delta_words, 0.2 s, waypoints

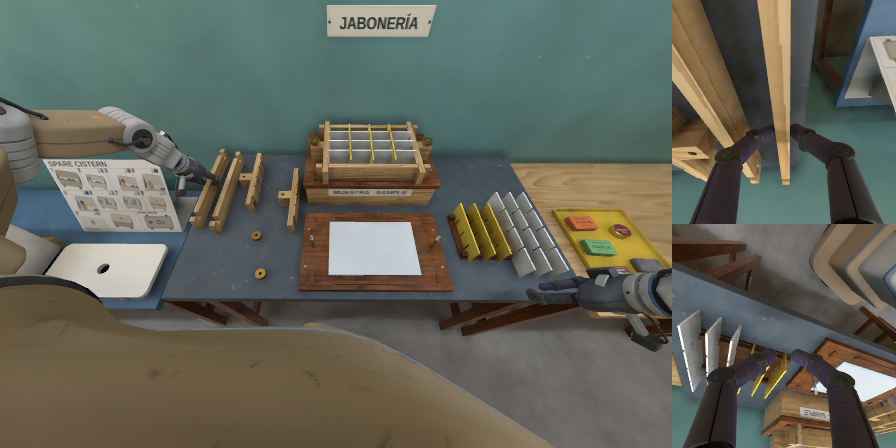R 431 473 140, -12 94 32, -94 0 -35, 16, tips 0 -16 146, 0 16 147. L -431 562 529, 0 92 39, -100 -1 1, 12, tips 0 13 147, 0 -15 147. Base. Head 15 57. Camera 605, 0 84 54, 100 0 0

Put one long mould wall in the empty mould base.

R right 0 close 1t500500500i500500500 L right 0 close 12t500485493i500521490
